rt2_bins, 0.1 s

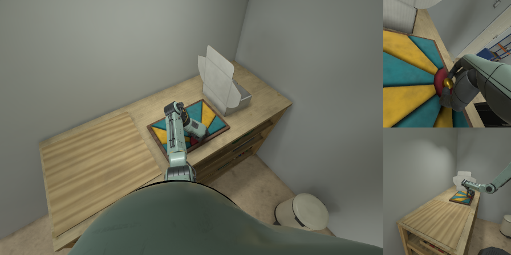R 594 -192 36, 0 0 -100, -49 -87 0, 14, tips 22 34 129, 24 78 131, 8 54 76, -14 52 67. Base. Camera 101 -19 872, 56 -15 -82, -27 -96 0

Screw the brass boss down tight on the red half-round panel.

0 128 128 128 128 129 139 223 128 128 128 128 128 127 128 128 128 128 128 128 128 128 128
